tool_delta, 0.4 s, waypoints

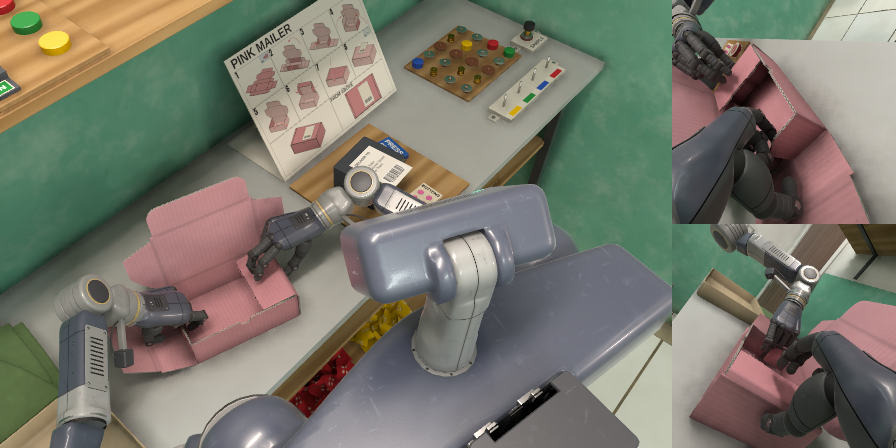R -129 1037 729, -47 84 -27, -73 -55 -41, 58, tips 15 7 125, 24 80 126, 6 79 125, -10 40 63, -21 39 57. L -302 1089 622, -5 99 11, -91 0 -42, 26, tips 16 -18 107, 16 -75 108, 6 -43 74, -10 -41 66, -22 -39 60. Base. Camera 1117, 0 78 63, 100 1 0

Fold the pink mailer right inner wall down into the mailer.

R500494502502500500488t500508499i500495499m500495500r500500500l500500500 L502502508499502500499t500500500i500500500m500500502r500501501l500500499 B500500500
